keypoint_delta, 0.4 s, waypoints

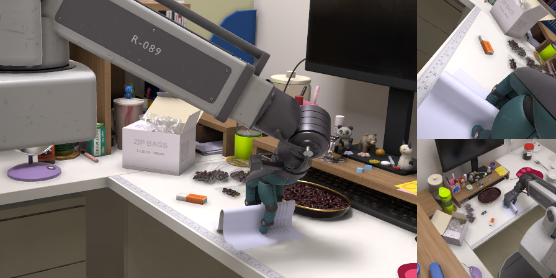R 108 424 1045, -4 100 -1, -38 0 93, 18, tips 15 28 121, 20 62 122, 4 61 122, -12 58 120, -28 60 108. Camera 1189, 1 25 97, 100 -4 0

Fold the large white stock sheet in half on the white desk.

R501488497494501519505500491t501511497i500493499m500496500r500499500l500499500
